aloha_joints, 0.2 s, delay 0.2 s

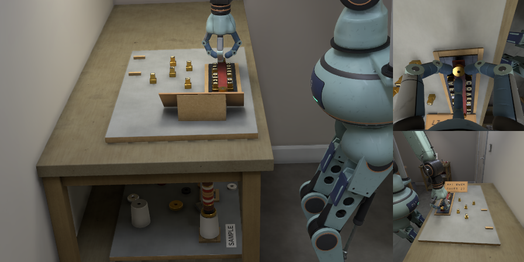R joints 16 26 126 3 23 -165, 373 -112 55, 1 0 -100, -82 57 -1, 25, tips 0 -20 133, 18 11 132, -18 10 133. Torso joints 316. Base. Camera 390 1538 722, 4 -87 -49, -100 -2 -4
[0.286, 0.455, 2.200, 0.060, 0.398, -2.880, 0.18, 0.000, -0.020, 0.133, 0.018, 0.011, 0.132, -0.018, 0.010, 0.133, 0.316, 0.000, 0.000, 0.000]

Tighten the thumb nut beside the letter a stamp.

[0.287, 0.460, 2.201, 0.062, 0.392, -2.929, 0.10, 0.000, -0.017, 0.133, 0.013, 0.007, 0.132, -0.011, 0.007, 0.133, 0.316, 0.000, 0.000, 0.000]
